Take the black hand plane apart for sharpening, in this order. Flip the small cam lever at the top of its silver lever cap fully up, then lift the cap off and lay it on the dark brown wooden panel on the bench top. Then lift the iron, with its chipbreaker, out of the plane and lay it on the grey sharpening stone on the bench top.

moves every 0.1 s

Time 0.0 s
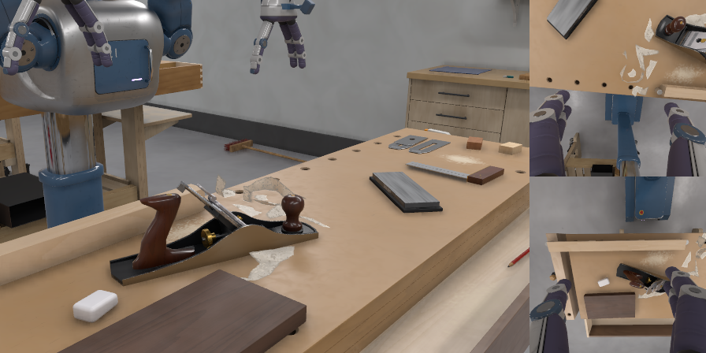C517 R425519455500600500563500577126t500425646i512574647m488574647e362449514 L509529542500600500437500423126t500575645i512426647m488426647e447451599

R498500502t500501500i500499500m500499500 L498500502
R505501502498507497500t500512500i500488500m500488500
R520507502496517494500
R530512503495524491500t500511499i500489499m500489499
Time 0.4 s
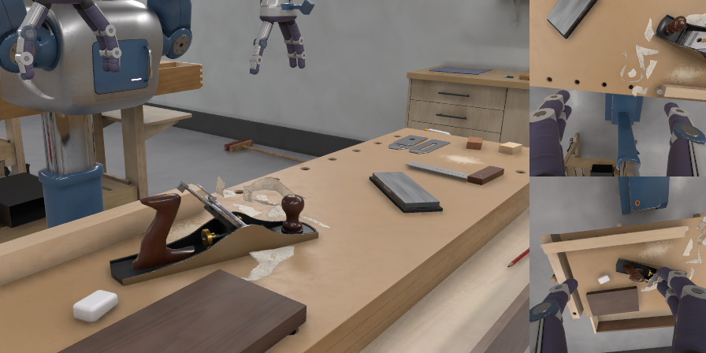C517 R430521455505600496574499567110t500436646i512563647m488563647e364449515 L509529542500600500436500423126t500575645i512426647m488426647e447451600

R533514504496526489500t500507499i500490499m500490499
R532514505496527488500t500506500i500489500m500489500
R530512505497527488500t500506500i500488500m500488500
R528511505498526487500t500506500i500488500m500488500
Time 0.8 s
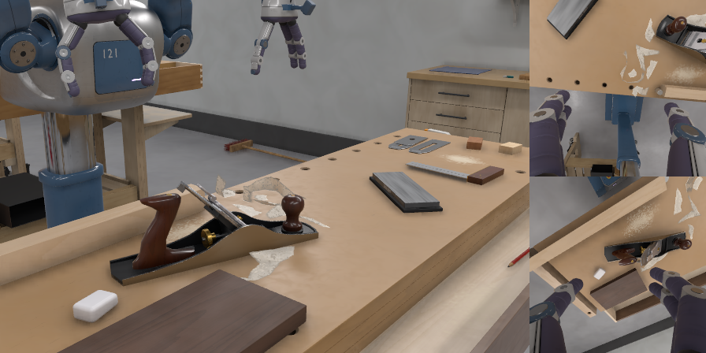C517 R445527456517598486593489535090t500443646i512550647m488550647e370447519 L509529542500600500436500423126t500575645i512426647m488426647e447451600

R526511505499526486500t500507500i500488500m500488500
R525511505500526486500t500508500i500488500m500488500
R525510505501526486500t500509500i500488500m500488500
R524509505502524485500t500509500i500488500m500488500
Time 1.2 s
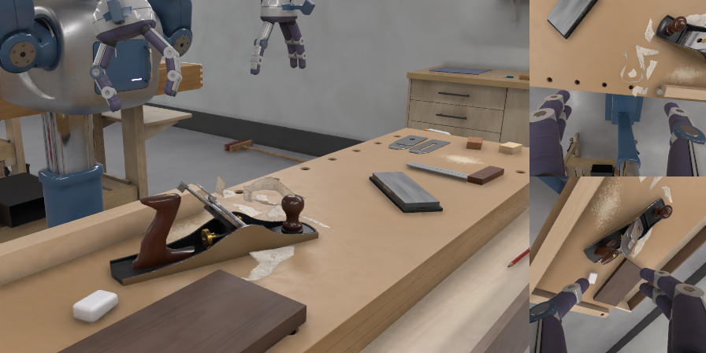C517 R457531457529593478596471500067t500452646i512537647m488537647e376447522 L509529542500600500436500423126t500575645i512426647m488426647e447451600

R523510505502525484500t500509500i500495500m500495500
R520509505503524484500t500509500i500495500m500495500
R518508505504524484500t500511500
R517507504504523484500t500501500i500498500m500498500
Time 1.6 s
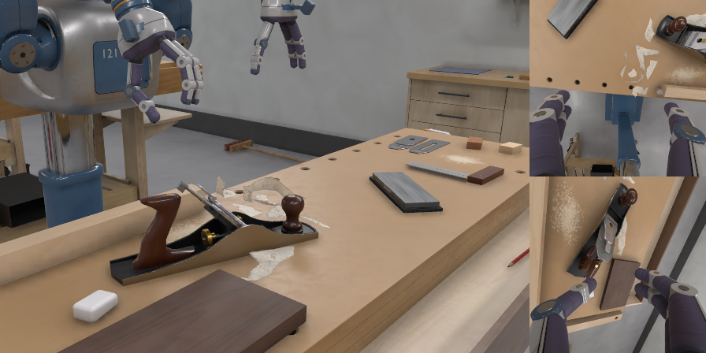C517 R466535458540587470581452467050t500463646i512531647m488531647e382447526 L509529542500600500436500423126t500575645i512426647m488426647e447451600

R517506503504524483500t500509498i500491498m500491498
R517506503504523482500t500505500i500499500m500499500
R516504502504521482500t500511498i500494499m500494499
R515502501503520480500t500518496i500489498m500489498
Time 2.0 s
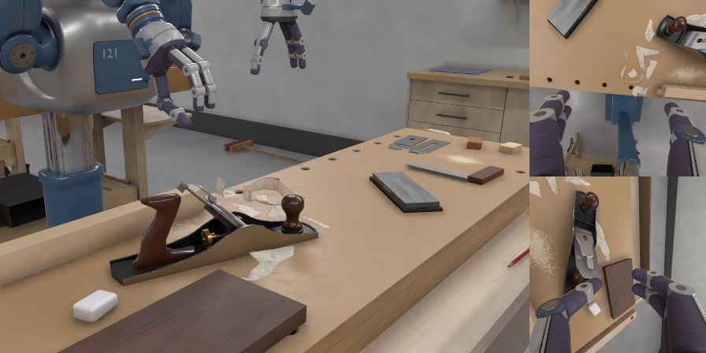C517 R473537459548579461556438445041t500469645i512527646m488527646e388448529 L509529542500600500436500423126t500575645i512426647m488426647e447451600

R515499500503519479500t500500501i500503501m500503501
R515498504503519478500
R514499505503517478500
R510506510507516478500i500504500m500504500
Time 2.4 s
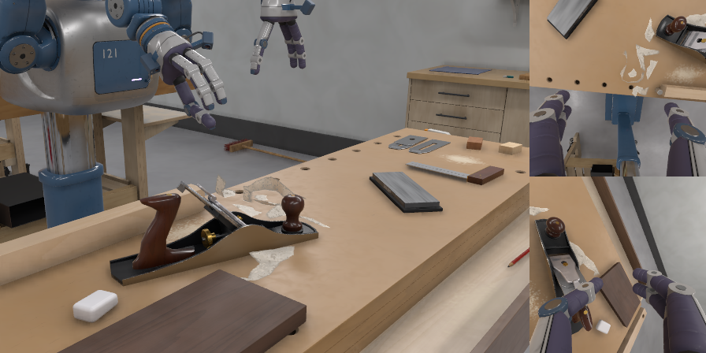C517 R481537458559562448514429431042t500470646i512529647m488529647e394449534 L509529542500600500436500423126t500575645i512426647m488426647e447451600

R504517518512516481500t500498500
R497529522516516485500
R492537524518516490500
R492539520515512494500
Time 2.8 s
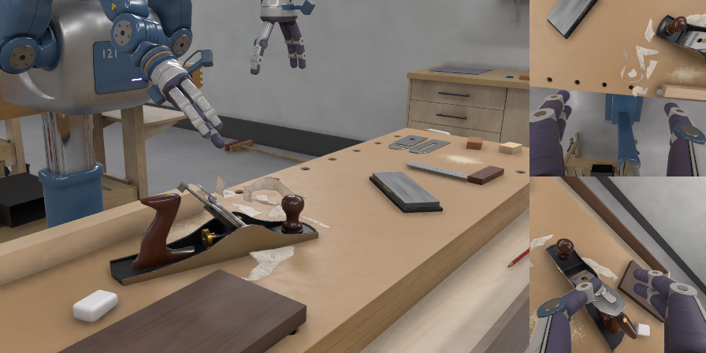C517 R480550467559563449485446417044t500469646i512530646m488530646e402452539 L509529542500600500436500423126t500575645i512426647m488426647e447451600

R496535511509507497500
R499524504504503498500
R499512502
hold
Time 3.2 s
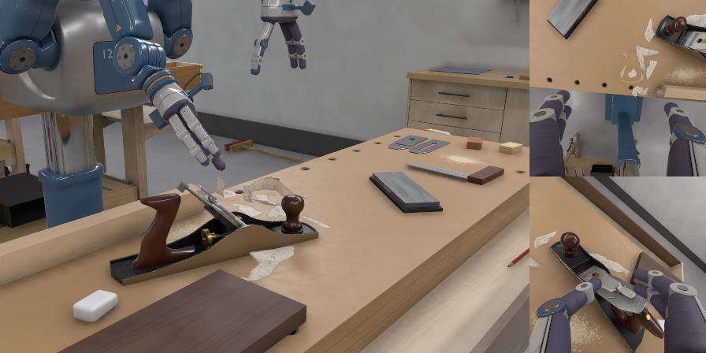C517 R480559468558564450480451415044t500469646i512530646m488530646e408456537 L509529541500600500436500423126t500575645i512426647m488426647e447451600

hold
hold
hold
hold
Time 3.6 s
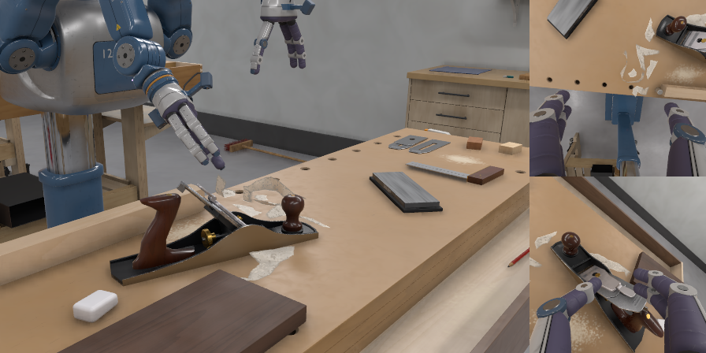C517 R479559468558564450480451415044t500469646i512530646m488530646e408456537 L509529542500600500436500423126t500575645i512426647m488426647e447451600

R499497502
hold
R498497504
hold
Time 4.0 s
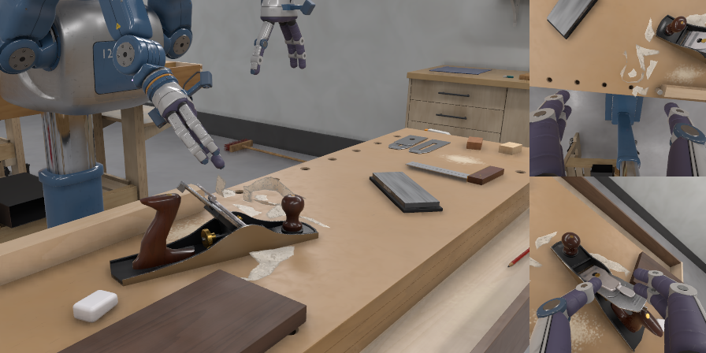C517 R479559468558564450480451415044t500469646i512530646m488530646e408456538 L509529542500600500436500423126t500575645i512426647m488426647e447451600

hold
R495506495
R490512490
R488515488500501500500
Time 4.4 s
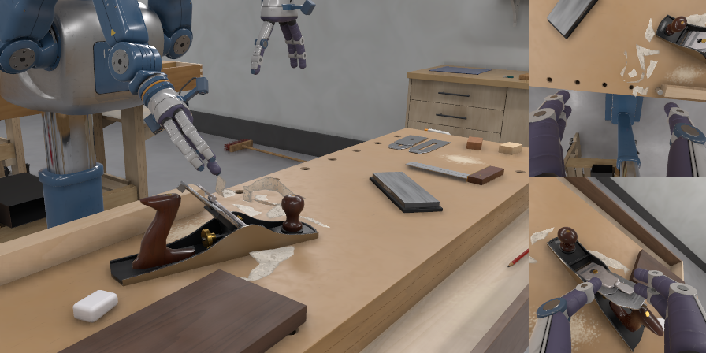C517 R477562466558564450480451415044t500469646i512530646m488530646e407457533 L509529542500600500436500423126t500575645i512426647m488426647e447451600

R490514491
R493513497
R497511501
R500509503
